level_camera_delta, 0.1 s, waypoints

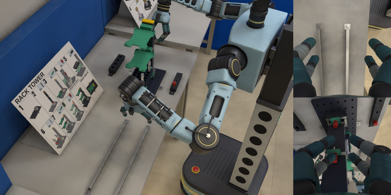R 55 905 1342, -19 90 -39, 89 -1 -46, 23, tips 19 -19 131, 19 20 131, -19 20 131, -19 -20 131. L -27 967 893, 12 94 31, 94 0 -35, 90, tips 18 53 131, 19 -53 131, -19 -53 131, -19 53 131. Base. Camera 1117, 0 70 71, 100 0 0

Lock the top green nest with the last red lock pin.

R542528472503532497500t500500500i500500500m500499500r500500500 L500499500500500500499t500501500i500500500m500500500r500500500 B500500500
